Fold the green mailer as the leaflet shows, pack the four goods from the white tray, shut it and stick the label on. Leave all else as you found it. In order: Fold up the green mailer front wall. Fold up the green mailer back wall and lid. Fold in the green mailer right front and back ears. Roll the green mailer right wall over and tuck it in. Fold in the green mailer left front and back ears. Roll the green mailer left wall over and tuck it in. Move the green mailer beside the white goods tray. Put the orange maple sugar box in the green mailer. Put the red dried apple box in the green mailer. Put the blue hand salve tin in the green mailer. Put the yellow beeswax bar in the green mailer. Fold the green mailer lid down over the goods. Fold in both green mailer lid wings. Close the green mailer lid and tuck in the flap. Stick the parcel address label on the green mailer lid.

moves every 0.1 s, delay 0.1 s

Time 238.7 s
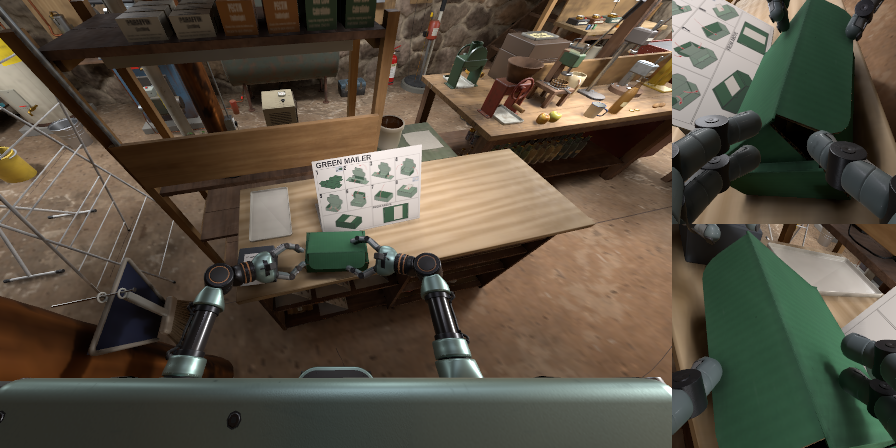C554 R514664340417539541523457587071t500454645i512542647m488541647e561632237 L470661336582535546521556420027t500523646i512479647m488478647e421630230 E500553

Rt500502500
hold
R500497500497500500500 L497500502497501501500
R500494501492500500500 L493499507492501503500
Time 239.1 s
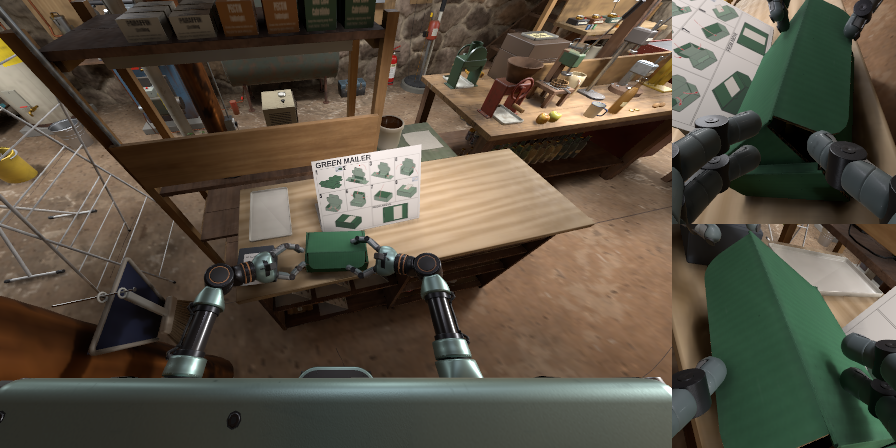C554 R513664340417538541523458587068t500456645i512542647m488542647e561632237 L470661336581535546522556420027t500523646i512479647m488478647e421630230 E500553

R499491502489500500500 L489499511489502504500
R498490503488500500500 L488501512487503504500
R498490503488500500500 L490501512487503504500
R499490503487500499500 L494501512488503505500
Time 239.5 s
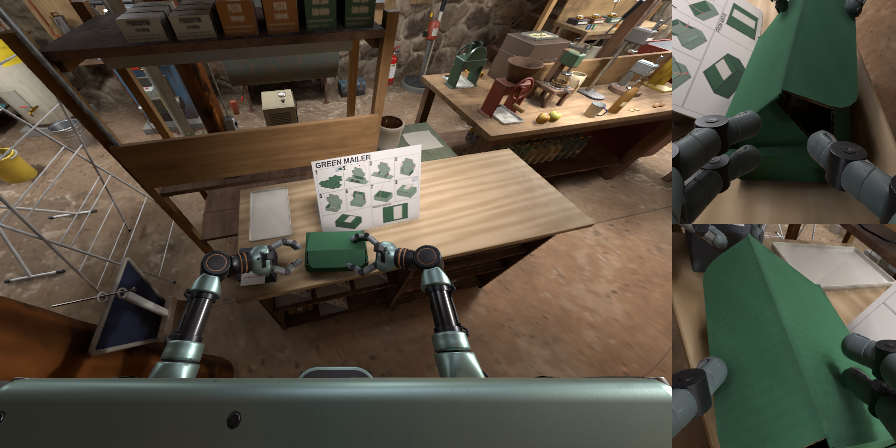C554 R513662340417543536524468592068t500457645i512542647m488542647e561632241 L467661339581543540518547414027t500523646i512478647m488478647e418629238 E500553

R499490503487500499500 L497501512488503505500
R500491503489500500500 L498501512488502504500
R500493502491500500500 L499501512488502504500
R499494502492500500500 L499502511488503504500
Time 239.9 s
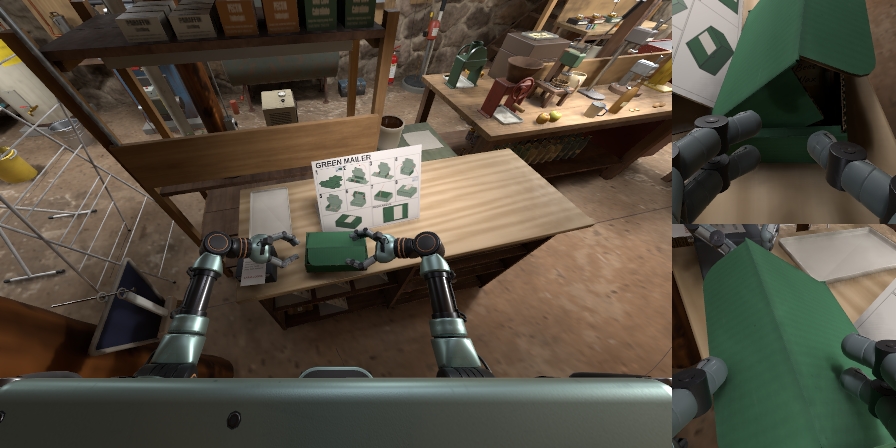C554 R513658342418550527524487596068t500457645i512542647m488542647e560631246 L464663345579555527511530405027t500523646i512478647m488478647e419628250 E500553

R499495502493500500500 L499503511487503505500
R499497502494500500500 L499503510487503505500
R499499501495500500500 L500502510488503504500
R499499500 L499502510488502504500
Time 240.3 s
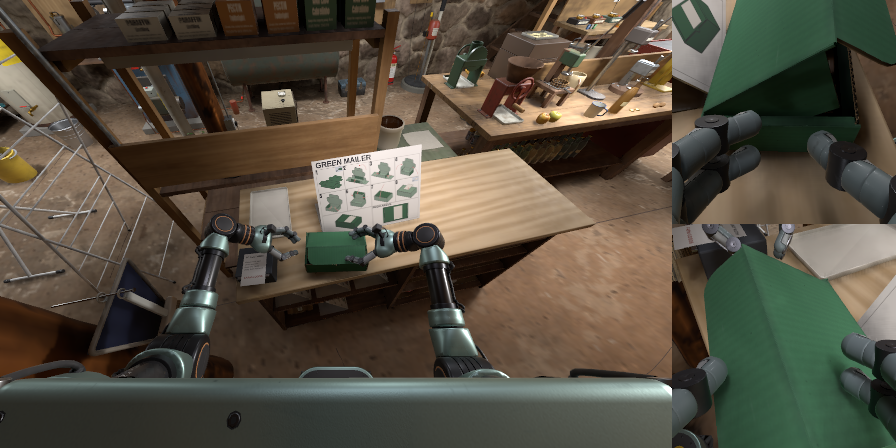C554 R512656343418552522524497597068t500457645i512542647m488542647e560630250 L464665349576564512506513401027t500523646i512478647m488478647e423626262 E500553

R499499500499500500500 L499501507491502504500
L500500503
L500499500499500501500
hold
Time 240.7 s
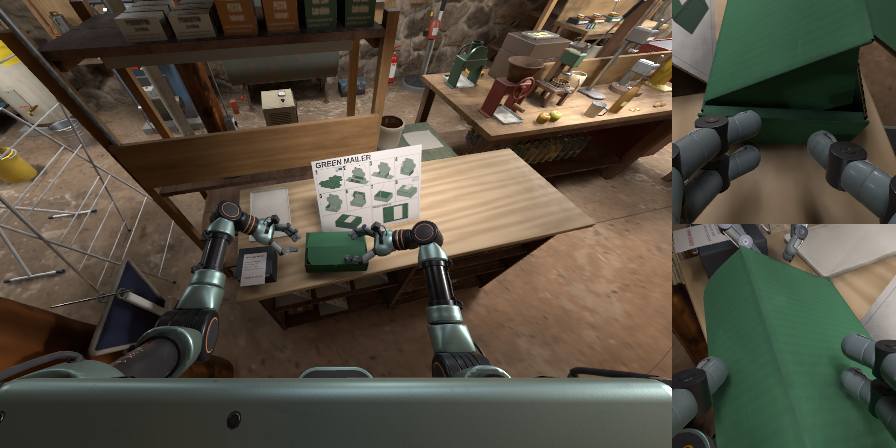C554 R512656343418553520524500597068t500457645i512542647m488542647e559630251 L463666352573568502502500400027t500523646i512478647m488478647e425622271 E500553

hold
hold
Lt500504500i500496500m500496500
Lt500512500i500487500m500488500
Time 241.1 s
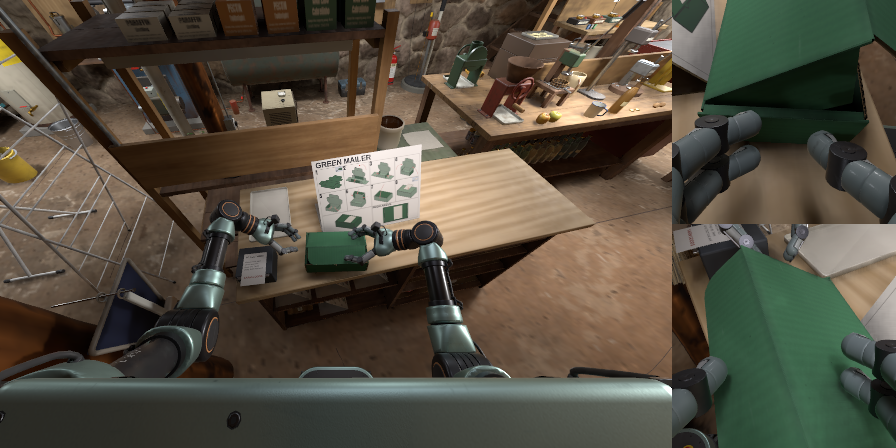C554 R512656343418553520524500597068t500457645i512542647m488542647e559630252 L463665353573568502503500400027t500523646i512478647m488478647e425622272 E500553

Lt500520500i500480500m500480500
Lt500525500i500476500m500476500
Lt500525500i500473500m500473500
Lt500528499i500476499m500474499
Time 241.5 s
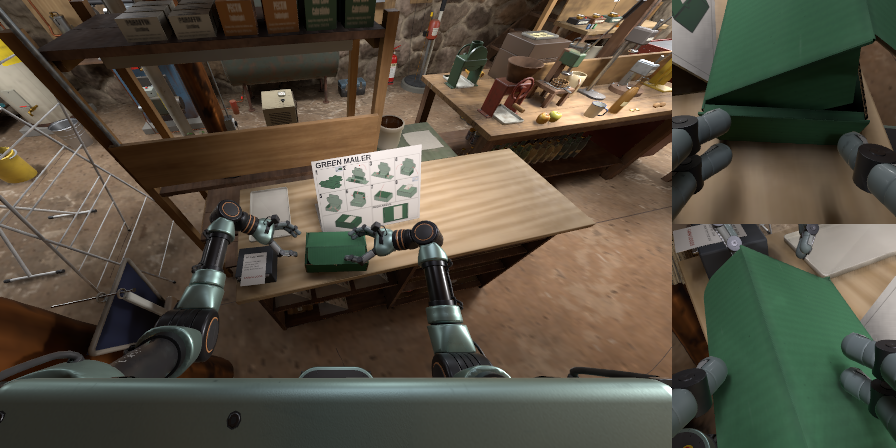C554 R512656343418553520524500597068t500457645i512542647m488542647e559630252 L463666353573568502503500400072t500546646i512457648m488456647e425622272 E500553

Lt500525499i500476499m500476499
Lt500528493i500475494m500475494
Lt500526488i500471488m500471488
Lt500527482i500471485m500472485
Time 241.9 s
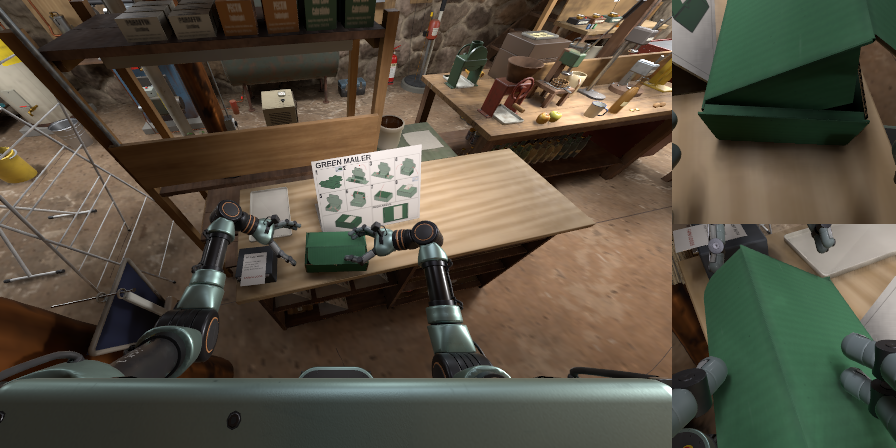C554 R512656343418553520524500597068t500457645i512542647m488542647e559630252 L463666353573568502503500400126t500579643i512425645m488425644e425622272 E500553

Lt500517487i500478487m500478487
Lt500511491i500487491m500487491
Lt500504495
L502501499t500491507i500504502m500506503
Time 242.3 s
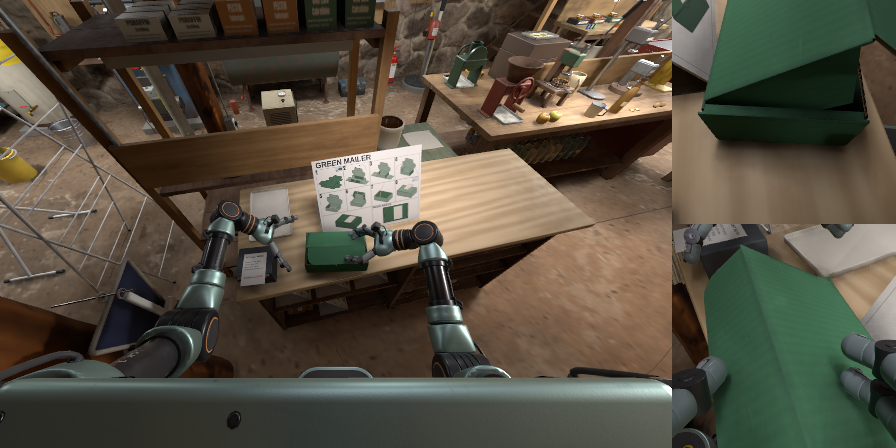C554 R512656343418553520524500597068t500457645i512542647m488542647e559630252 L463666353573568502503500400126t500601627i512400630m488399630e425622272 E500553

L506505499t500489509i500512507m500512507
L510510499500501499500t500489510i500512508m500513508
R501500499 L512513500t500488509i500511507m500512508
R501500499501500500500 L513514500t500486509i500510507m500512509
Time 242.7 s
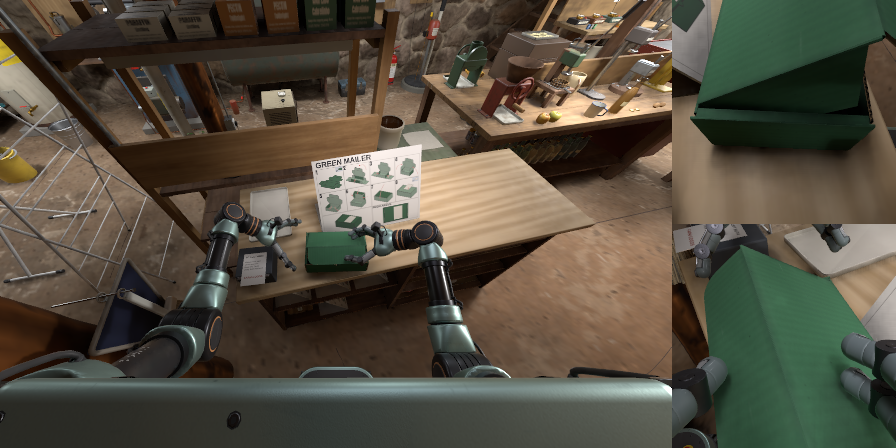C554 R512656343418553520524500597068t500457645i512542647m488542647e559630252 L466669353574568501502500400126t500590636i512410637m488410636e427622272 E500553

R500500499 L513513500500501500500t500485508i500514509m500512508
L512512499t500488505i500513507m500513506
L510510499t500491503i500514505m500514504
R500500499501500500500 L508508499500501500500t500500499i500502501m500502501
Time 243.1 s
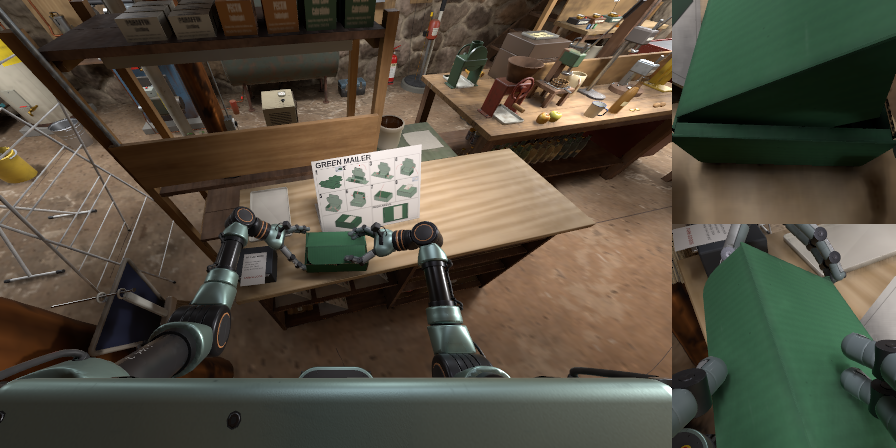C554 R512657343418553521524499597068t500457645i512542647m488542647e559630251 L471675353574567500501500400126t500575645i512424645m488425645e431622274 E500553

L507506500t500502499i500502501m500501501
L505505499t500494503i500507503m500506503
L503503499t500487505i500513505m500513505
R500499499501500500500 L502501498500500500500t500486505i500512504m500512504
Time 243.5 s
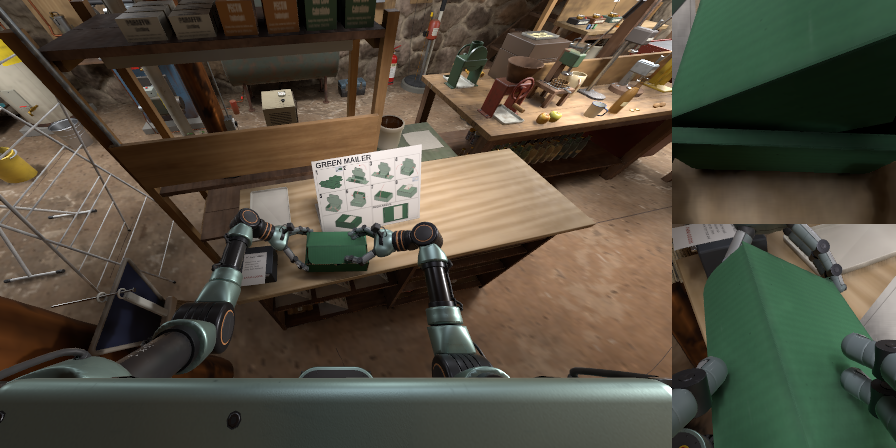C554 R512657343418553521524498597068t500457645i512542647m488542647e559630251 L473677353574567500500500400126t500576644i512425646m488426646e433621275 E500553

R500500499m500500499 Lt500479507i500517504m500517504
hold
R501500500
R501500500501500500500 Lt500480506i500514504
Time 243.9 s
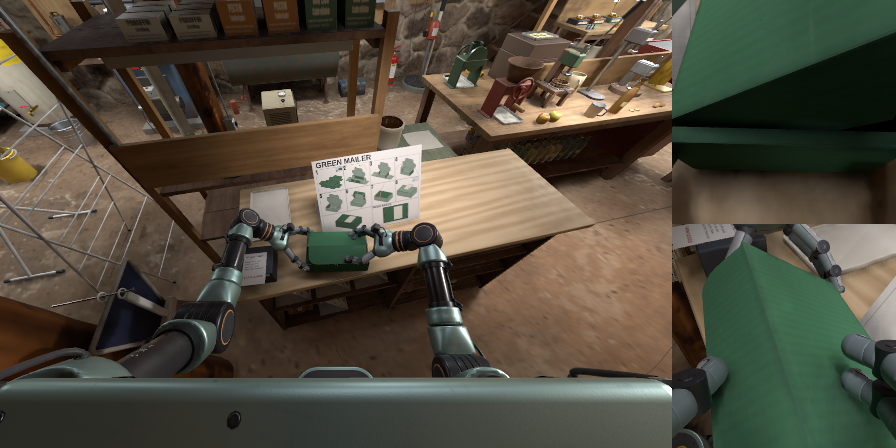C554 R512657343418553522524497597068t500457645i512542647m488542646e559630251 L473677353574567500500500400126t500576645i512428646m488427646e433621275 E500553

hold
Rm500500501
hold
R500500498501500500500
R500500496 L501501495
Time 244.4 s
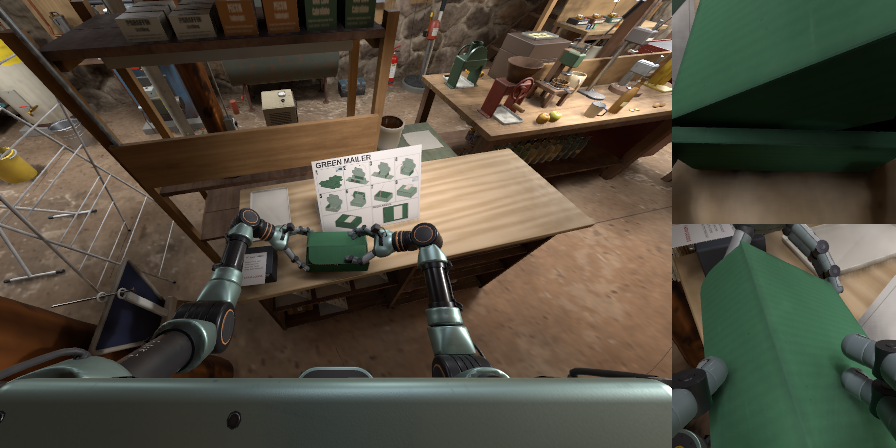C554 R512657344418552522524496597068t500457645i512542647m488543647e559630251 L473677353574567500499500400126t500576645i512427646m488427646e433621275 E500553

R500499494m500499500 L501501492
R501499491 L501501490
R501499490 L501501489t500479506i500515504
R500499491m500498500 L501501490
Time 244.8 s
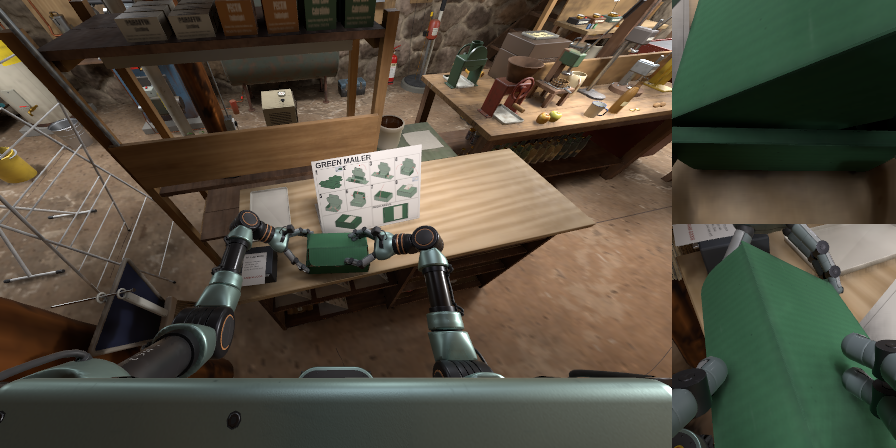C554 R512657341418552523524496597069t500457645i512542647m488543647e559631248 L473677351574567500500500400126t500576645i512427646m488427646e433623273 E500553

R500499494 L500501492
R500500496m500497499 L500501495
hold
hold
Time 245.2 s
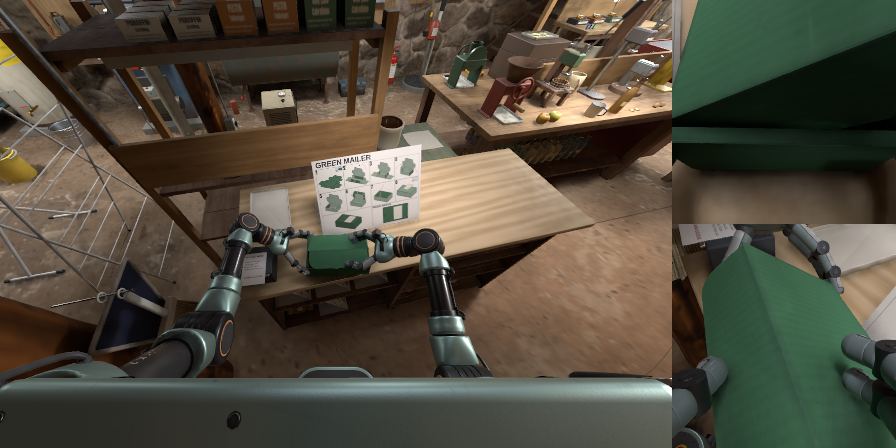C554 R512657339418552523524496597068t500457645i512542647m488543647e559631247 L474677349574567500500500400126t500575645i512427646m488427646e433624271 E500553

R495500499502499500500t500502500i500498500m500498500
R490501499505499500500t500510500i500490500m500499500
R488502498508500501500t500512500i500488500m500500501
R489502498511500501500t500512500i500488500
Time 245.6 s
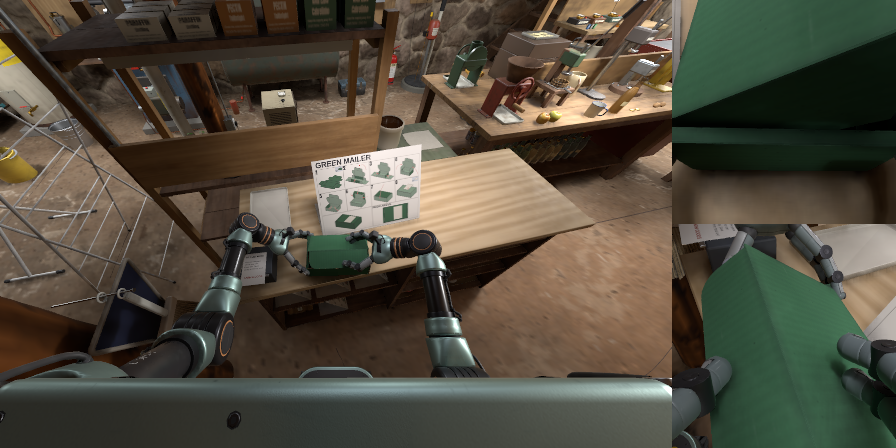C554 R509658339417551524523491597061t500462645i512537647m488543646e557631246 L474677349574567500500500400126t500575645i512427646m488427646e433624271 E500553

R492502499512500500500t500501500i500499500m500497500
R494502501512500500500t500502499i500500499m500494499
R497502501511500501500t500504499i500497499m500490499
R499503501511501501500t500506499
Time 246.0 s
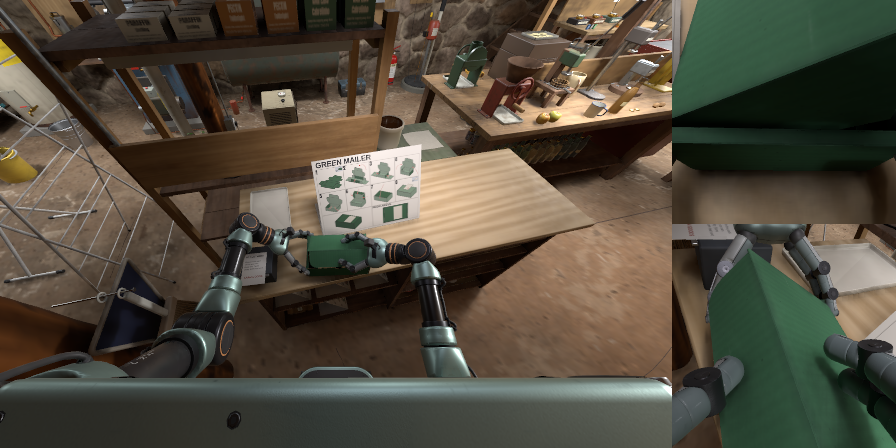C554 R506659340417546532523476594051t500467645i512531646m488539646e554632242 L474677349574567500500500400126t500575645i512427646m488427646e433624271 E500553

R499502502510501500500m500495500
R499502501510500500500t500505500i500497500m500496500
R499502501510500500500t500505500i500497500
R499502501509500501500i500497500m500497500
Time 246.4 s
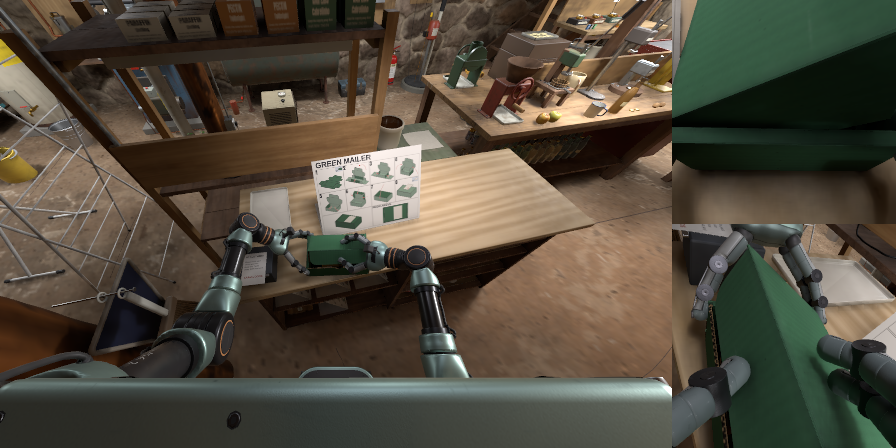C554 R506660340417540538523462590042t500472645i512527646m488534646e554632239 L474677349574567500500500400126t500575645i512427646m488427646e433624271 E500553

R499501500509500501500t500505500i500497500m500496500
R499501500507500500500i500497500m500496500
R499501501t500504500i500497500m500496500
R499501501t500504499m500496500
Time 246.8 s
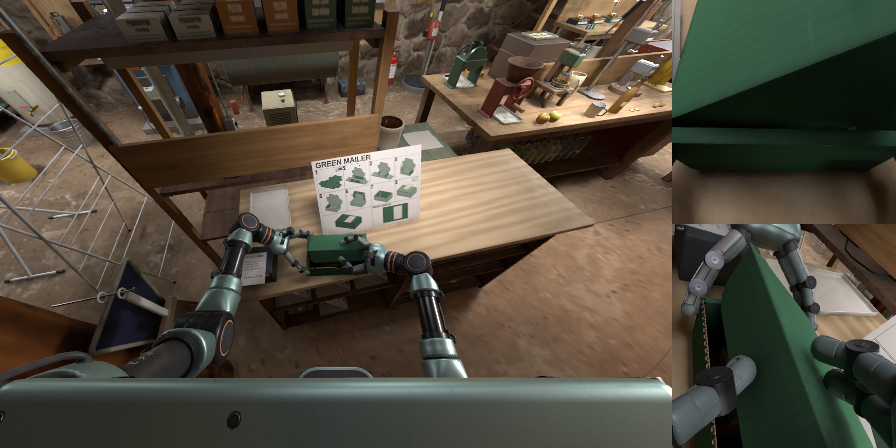C554 R506660341417536542523453585035t500475645i512523646m488531646e554632237 L474677349574567500500500400126t500575645i512427646m488427646e433624271 E500553

R499501501499500500500
Rt500505499i500497500m500495500
Rt500506499m500494499
Rt500507499i500496499m500493499
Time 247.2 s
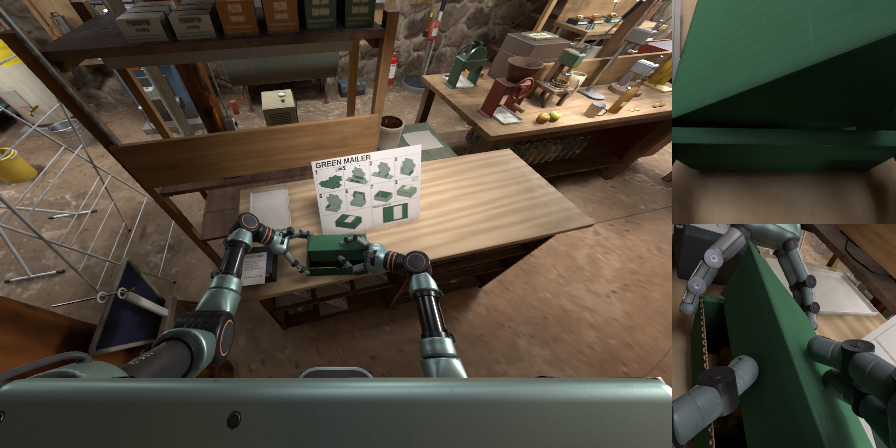C554 R505661341417536542523453585032t500476645i512521646m488530646e554632237 L474677349574567500500500400126t500575645i512427646m488427646e433624271 E500553

hold
Rt500504499i500499500m500495499
Rt500502500i500501501m500496500
R500501499t500501500i500502501m500497500
R501504497502500501500i500502501
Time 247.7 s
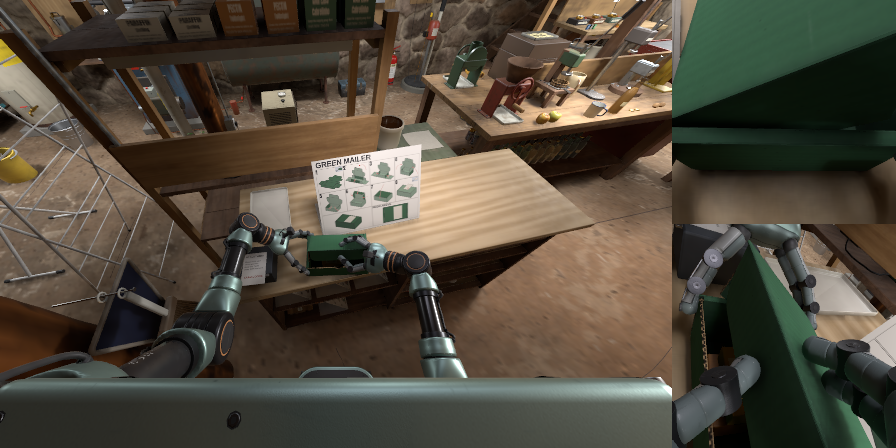C554 R505661341417536542523453585030t500477645i512519645m488530646e554632237 L474677349574567500500500400126t500575645i512427646m488427646e433624271 E500553

R501507495504500501500t500501500i500502500m500498500
R501509494504500500500i500502500
R501510494503500500500t500501500
R500510494
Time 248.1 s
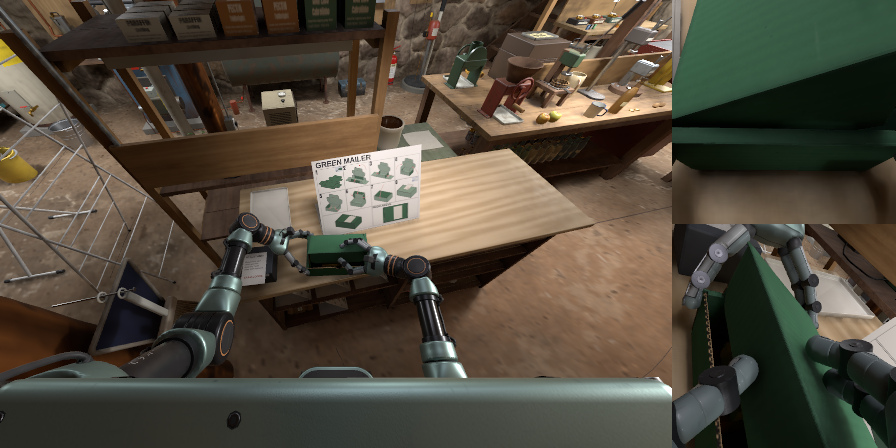C554 R506662340417534544523449583033t500476646i512521646m488531647e554632235 L474677349574567500500500400126t500575645i512427646m488427646e433624271 E500553

R500509494499500500500
R500506496t500502499
Rt500502499
hold
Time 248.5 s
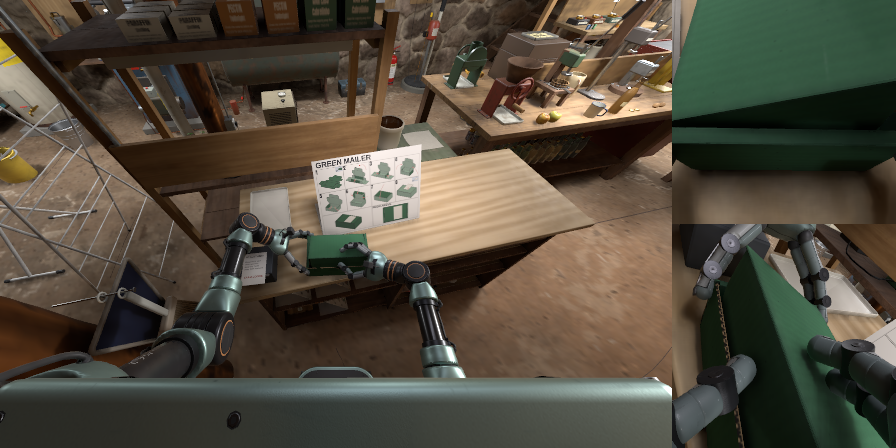C554 R506666338417533544523448582036t500474646i512522646m488533647e554632234 L474677349574567500500500400126t500575645i512427646m488427646e433624271 E500553

Rt500504499m500495499
Rt500506499i500498500m500492499
Rt500507498i500497499 L500499499
hold
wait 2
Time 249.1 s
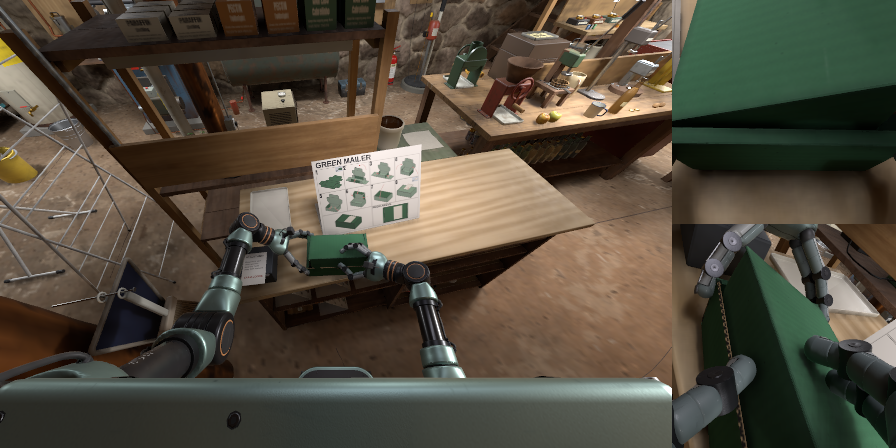C554 R506666338417533544523448582034t500475645i512520646m488533647e554632234 L474677349574567500500500400126t500575645i512427646m488427646e433624271 E500553

R500499502492500500500t500505499m500493499 Lt500484505i500514504m500514504
R500498503485500500500t500502500m500497500 Lt500493502i500506502m500506502
R500500501483500499500t500499500i500501500m500501500 Lt500501500i500499500m500499500
R500505497482500499500t500498500i500502500m500503500 Lt500502499i500498500m500498500
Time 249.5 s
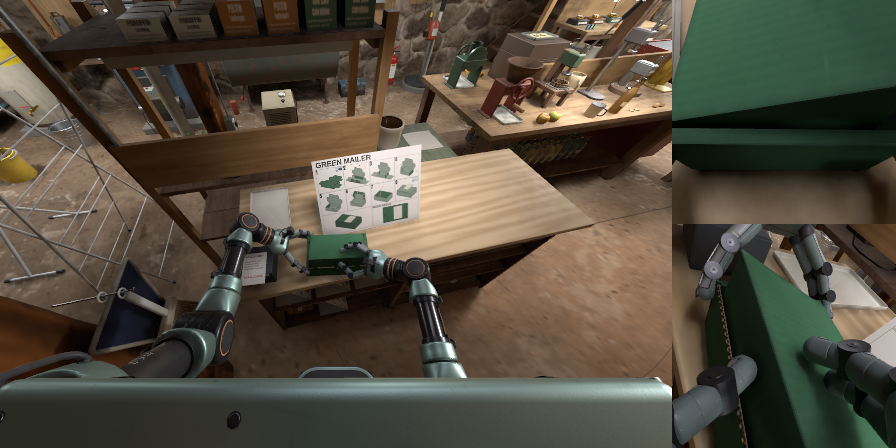C554 R506666338417537541523456587034t500475645i512519645m488532647e554632236 L474677350574567500500500400126t500575645i512426645m488426646e433624271 E500553

R499506496482501499500t500497500i500504500m500505500 L498499499t500503499i500497500m500497500
R499506496483500499500t500495500i500505500m500506500 L495497498t500503498i500497499m500497499
R499506496484500500500t500492500i500511501m500508500 L490492498t500508495i500492495m500493495
R500506496486500500500i500511501m500507500 L486487498t500506496i500492495m500494496
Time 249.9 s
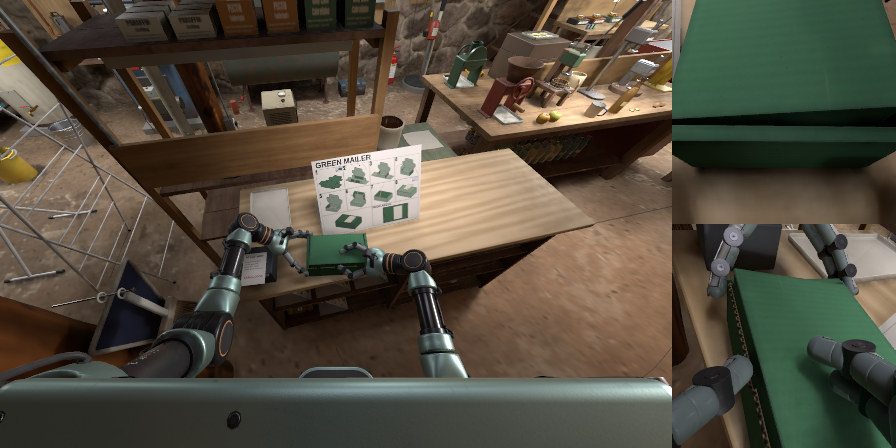C554 R506668337417547531523478595040t500472646i512523645m488536647e554632240 L473676349574567500500500400126t500578644i512422645m488422645e432624271 E500553

R500506497489500499500 L482483499i500495497
R500505499492500499500m500504500 L480481499i500499499m500498499
R500504500495500500500i500502500m500502500 L481482499i500501501
R501505499 L484485499
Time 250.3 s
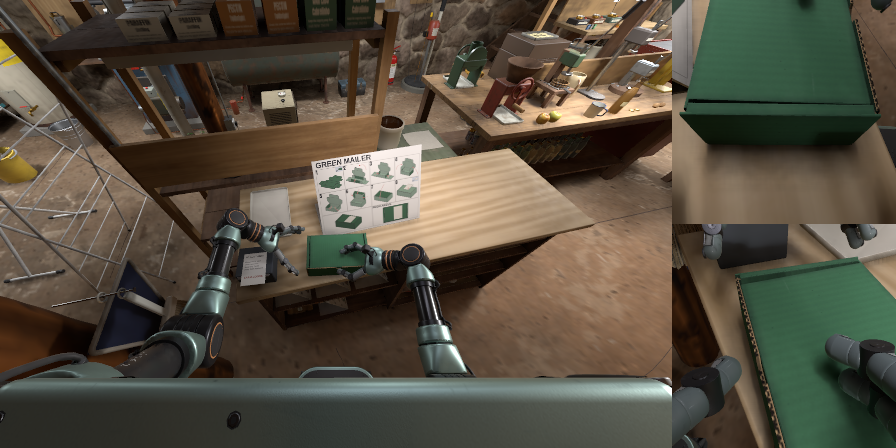C554 R505670336417551523523493597054t500465645i512533646m488541646e554632244 L466670349574567500500500400126t500584640i512416641m488417641e427624270 E500553

R501506499 L491490500
Li500501500
hold
Rm500502501
